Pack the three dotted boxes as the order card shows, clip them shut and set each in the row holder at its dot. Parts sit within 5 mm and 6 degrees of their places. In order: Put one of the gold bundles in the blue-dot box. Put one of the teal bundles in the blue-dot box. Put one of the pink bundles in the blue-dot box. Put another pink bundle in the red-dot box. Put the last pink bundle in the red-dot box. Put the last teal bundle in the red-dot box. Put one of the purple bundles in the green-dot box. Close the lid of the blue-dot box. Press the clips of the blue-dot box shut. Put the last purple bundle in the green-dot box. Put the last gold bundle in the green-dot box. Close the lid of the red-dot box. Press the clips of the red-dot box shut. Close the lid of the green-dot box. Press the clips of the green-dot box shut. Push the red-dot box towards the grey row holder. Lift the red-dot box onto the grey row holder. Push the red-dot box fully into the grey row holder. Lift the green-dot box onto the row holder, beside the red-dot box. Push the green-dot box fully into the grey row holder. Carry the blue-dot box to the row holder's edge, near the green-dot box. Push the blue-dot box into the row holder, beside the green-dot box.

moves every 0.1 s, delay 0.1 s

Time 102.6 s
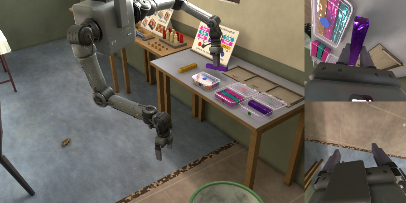C532 R503774554500600500444500417094e425707599 L600736726503594467553526581031e536633770

L502498504491487506500
L501499504492489506500
L501500503494492504500
L501500502495494503500
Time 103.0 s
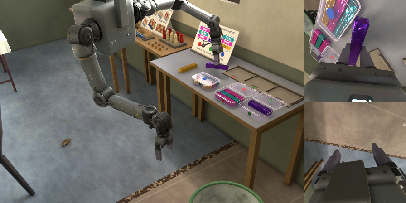C532 R503774554500600500444500417094e425707599 L601735728501590456534541585031e535633771

hold
L500500500499499500500
hold
hold
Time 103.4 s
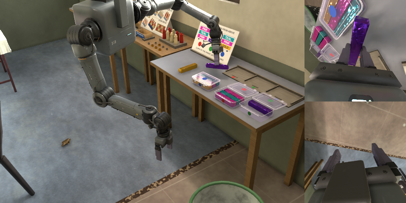C532 R503774554500600500444500417094e425707599 L601735729502588453530544585031e535634771

hold
B500500495
B500500485
B500500474
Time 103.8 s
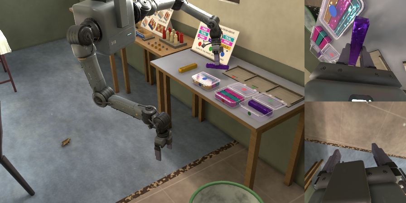C532 R501774553500600500443500418094e425707599 L602735727501588453531544584031e536634771

B500500464
B500500455
B500500447
B500500440
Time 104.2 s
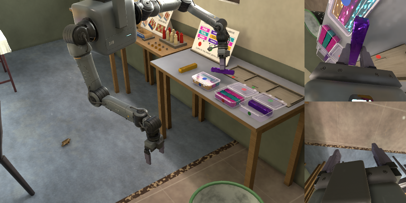C532 R488774546500600500433500425094e418707600 L608735706496588453541544580031e546634759

B500500433
B500500428
B500500424
B500500423
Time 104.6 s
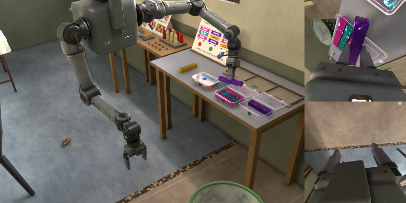C532 R462774537500600500419500441094e406707605 L613735669486588455556544570031e563634735

L500499500 B500500422
B500500422
B500500424
B500500428
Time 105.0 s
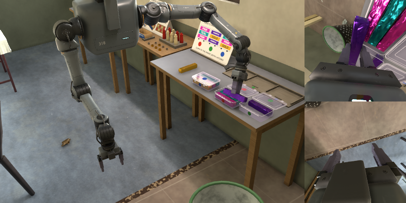C532 R431774534500600500408500462094e392707613 L609735626476588460571544554031e576634702

B500500434
B500500440
B500500447
B500500455
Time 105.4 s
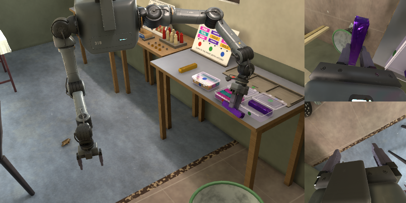C532 R405774538500600500402500481094e383707623 L598735593468588466581544539031e581634672

B500500465
B500500475
B500500485
hold
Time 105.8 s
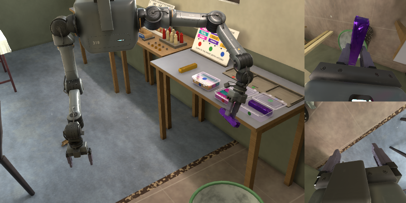C532 R393774541500600500400500490094e379707629 L591735577465588469584544531031e581634656

hold
hold
hold
hold
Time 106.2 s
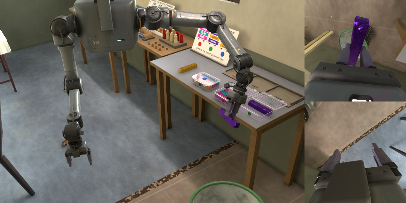C532 R393774541500600500400500491094e378707630 L590735577465588469584544531031e581633655

L505500505500499500500
L511500511500498500500
L520500521500497500500
L528500528500496500500
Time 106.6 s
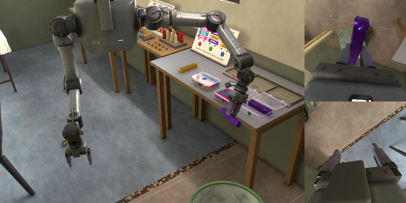C532 R393774541500600500400500491094e378707630 L594735579466588468584544532031e581633656

L533499532500495500500
L534499534500494500500
L534500534500494500500
L534500534500495500500
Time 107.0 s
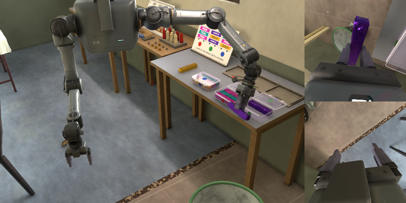C532 R393774541500600500400500491094e378707630 L608735593468588465581544539031e581630660

L534500533500495499500
L534500533500494499500
L532500533500494500500
L530500531500495500500
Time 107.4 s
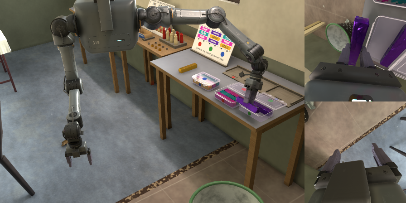C532 R393774541500600500400500491094e378707630 L624735607471588463577544545031e582630662

L523500522500497500500
L514500514500498500500
L506500506
hold
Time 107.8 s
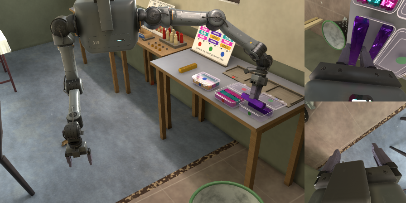C532 R393774541500600500400500491094e378707630 L633735616473588462575544549031e581633661

hold
hold
hold
L502506497
L503513493501499499500
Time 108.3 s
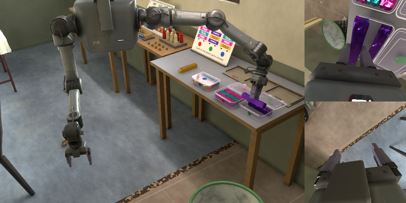C532 R393774541500600500400500491094e378707630 L633735616473588462575544549031e581633661

L502521492
L501525494
L499524497
L499520499
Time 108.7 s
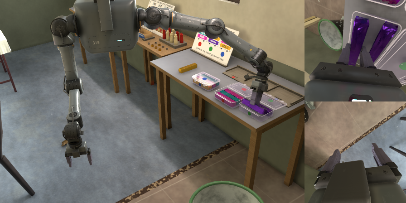C532 R393774541500600500400500491094e378707630 L633745613474589462575544550031e580642654

L500516500
L499512499500500500510
L500506499500500500505
Le500499502
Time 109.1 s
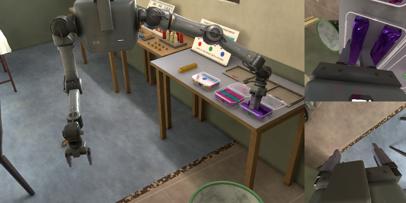C532 R393774541500600500400500491094e378707630 L633751612474589462575543550031e577650651

hold
hold
L499500500
hold
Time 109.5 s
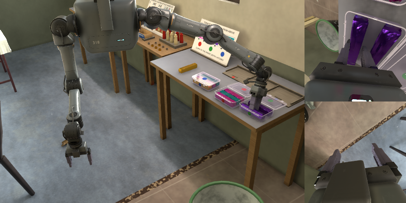C532 R393774541500600500400500491094e378707630 L633751612474589462575543550036e577650651

hold
hold
hold
L500497500
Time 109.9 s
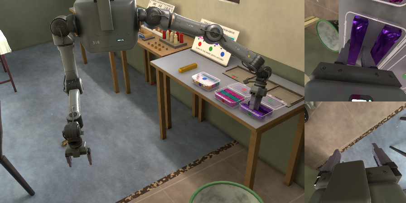C532 R393774541500600500400500491094e378707630 L633751612474589462575543550036e577649652

L499494499
L496494496
L492496494
L494496496
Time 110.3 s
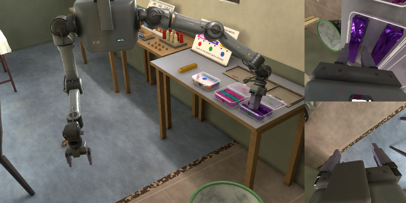C532 R393774541500600500400500491094e378707630 L632749611474589462575543550036e579646653

L498494500
L498489503
L497484506500500500505
L492481515501499500500
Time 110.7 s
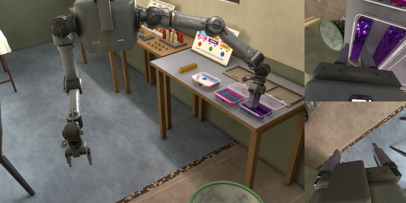C532 R393774541500600500400500491094e378707630 L630745612474589462575543550036e580641656

L485479523502496500500
L479485528505491499500
L476495531508487499500
L473500534509485499500
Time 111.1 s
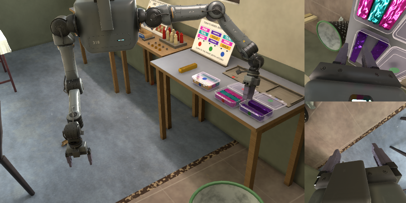C532 R393774541500600500400500491094e378707630 L624738622479591465571539559041e581623667

L471500537510484499500
L470500539510484499500
L470501540509485499500
L469501539509485499500
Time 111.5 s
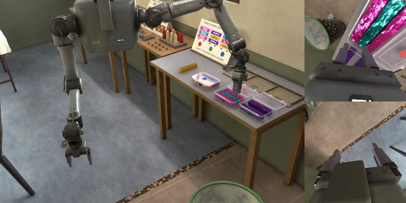C532 R393774541500600500400500491094e378707630 L612739639489596475554527579041e579608674

L469500539510485499500
L470500540510485499500
L470500540510485499500
L470500538510485499500
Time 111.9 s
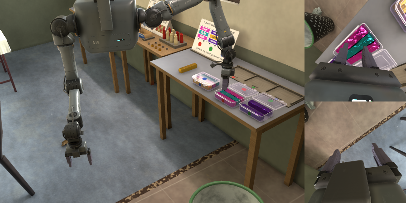C532 R393774541500600500400500491094e378707630 L599739657496599487535513593041e576599678

L472500536509487499500
L478500528507490499500
L486500518504493499500
L494500509502497500500
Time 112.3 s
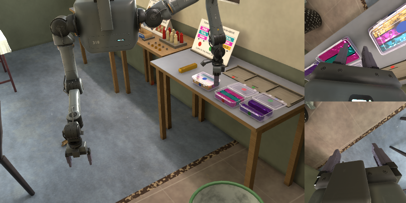C532 R393774541500600500400500491094e378707630 L589739671500600499517501598041e574595680

L498500503501499500500
hold
hold
B500500501
B500500507
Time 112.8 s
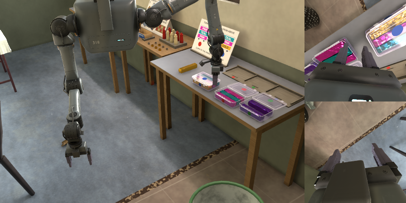C532 R393774541500600500400500491094e378707630 L588739673500600500515500599041e574595681

B500500519
B500500533
B500500545
B500500555
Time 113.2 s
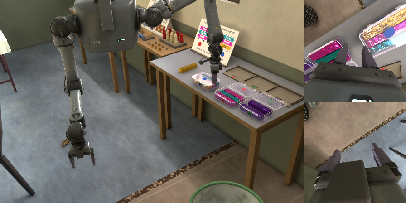C532 R399774539500600500401500485094e380707627 L587739681500600500510500599041e572595688

B500500563
B500500570
B500500574
B500500574
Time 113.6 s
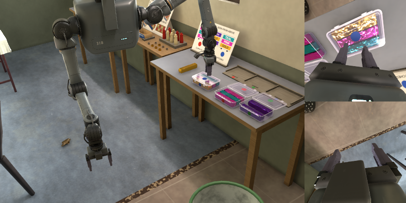C532 R424774535500600500406500467094e388707617 L581739709500600500491500600041e566595714

B500500572
B500500568
B500500561
B500500552
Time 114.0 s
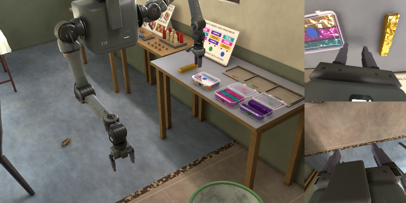C532 R452774536500600500415500447094e400707608 L568739741500600500469500595041e551595741

B500500541
B500500528
B500500515
hold
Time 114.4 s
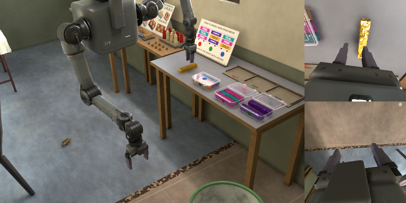C532 R469774539500600500423500437094e407707604 L557739758500600500457500590041e540595756

hold
hold
hold
hold
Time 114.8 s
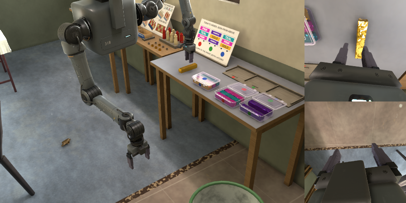C532 R470774539500600500423500436094e408707604 L556739758500600500457500590041e540595757

L499504502500499500500
L497509504500497500500
L494516506500495500500
L492520508500493500500
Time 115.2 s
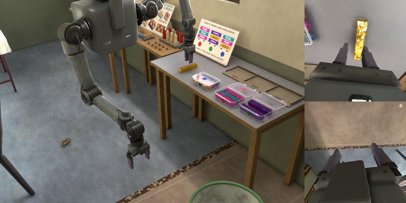C532 R470774539500600500423500436094e408707604 L555741760500600500454500589041e540596757

L494517507500494500500
L497511504500496500500
L499505502500498500500
hold
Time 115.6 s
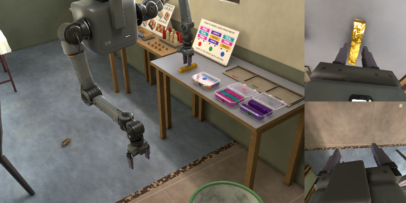C532 R470774539500600500423500436094e408707604 L553748762500600500447500585041e543603757

hold
hold
L501504501
L502508502
L502509501500499500500
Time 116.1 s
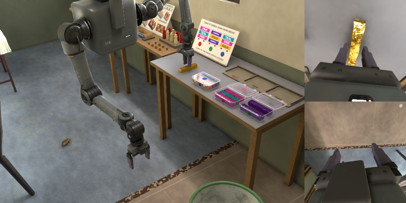C532 R470774539500600500423500436094e408707604 L553749763500600500447500585041e543604757

L502509501
L502506501
hold
hold
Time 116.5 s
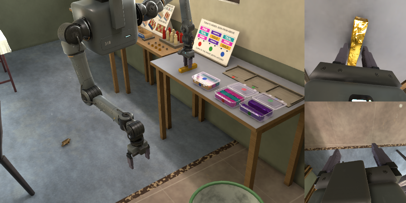C532 R470774539500600500423500436094e408707604 L554752763500600500446500584041e545607757

L500500500500500500488
hold
hold
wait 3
L500500500500500500496
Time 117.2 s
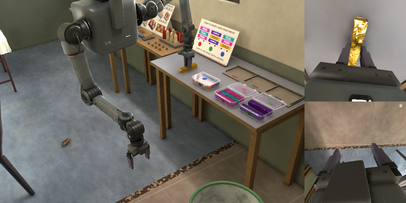C532 R470774539500600500423500436094e408707604 L554752763500600500446500584031e545607757

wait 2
L500492500
L500483500
L502469499
L504460496500501500500
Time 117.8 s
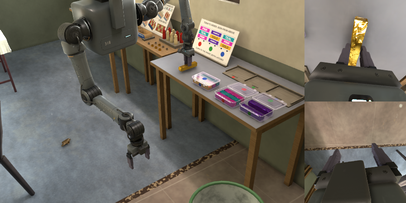C532 R470774539500600500423500436094e408707604 L554747763500600500446500584031e543604757

L512466491500505500500
L520479483499509500500
L528490475499513501500
L535496471500516500500
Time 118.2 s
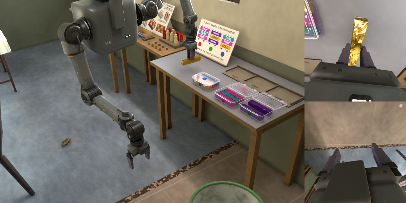C532 R470774539500600500423500436094e408707604 L560734757500600500455500589031e538592756

L538499468500517500500
L538500467500517500500
L539500468501517500500
L539500467500517500500
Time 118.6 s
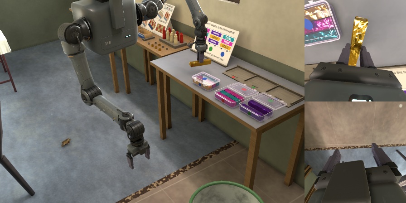C532 R470774539500600500423500436094e408707604 L576734743500600500479500598031e543596754

L539499466500517500500
L539499467500517500500
L539500467500517500500
L538500467500517499500
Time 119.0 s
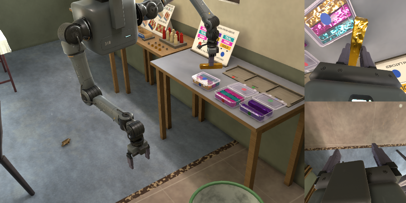C532 R470774539500600500423500436094e408707604 L593734727499600500505500600031e550605751

L538499467500517499500
L539499468500517500500
L540500467500517500500
L539500467500517499500
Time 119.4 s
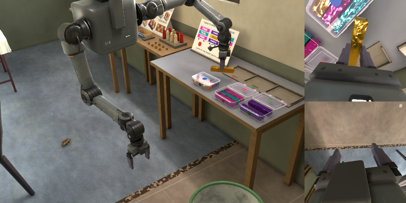C532 R470774539500600500423500436094e408707604 L609733712499600500531501595031e556621747

L537500468501517499500
L534500471501515500500
L526499476500512500500
L518499484500508499500
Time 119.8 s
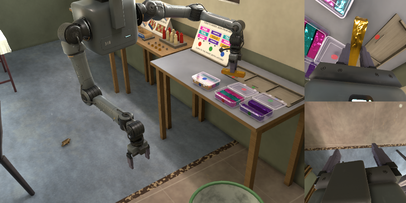C532 R470774539500600500423500436094e408707604 L624733698499600499553501585031e562643733

L509500494501504499500
hold
hold
hold
hold
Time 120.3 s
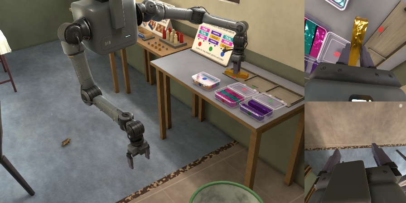C532 R470774539500600500423500436094e408707604 L627733695500600500557500582031e564646726

L501499500
L502499500
hold
hold
hold
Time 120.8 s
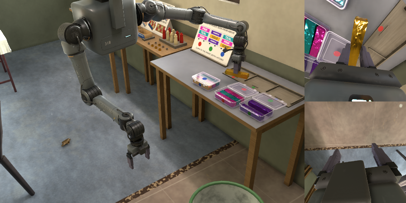C532 R470774539500600500423500436094e408707604 L627733695500600500557500582031e565646726

B500500496
L500500500 B500500484
B500500468
B500500453
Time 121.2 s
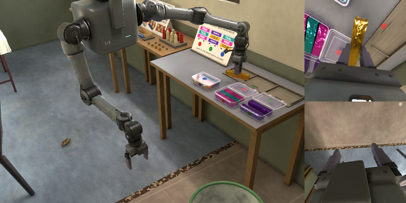C532 R466774538500600500421500438094e407707604 L628733689500600500560500580031e566646724

B500500442
B500500435
B500500433
B500500435
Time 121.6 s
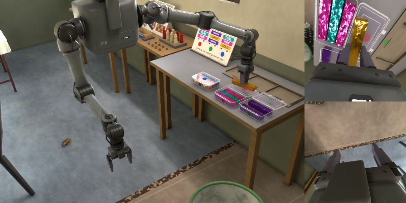C532 R443774535500600500411500454094e397707610 L629733653500600500573500568031e574646701

B500500443
B500500454
B500500468
B500500484
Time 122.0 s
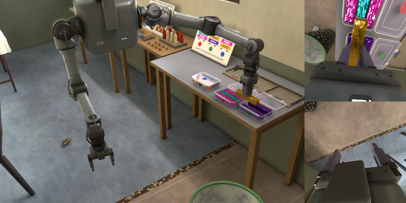C532 R421774535500600500405500469094e388707617 L625733622500600500583500555031e578646675

hold
hold
hold
hold
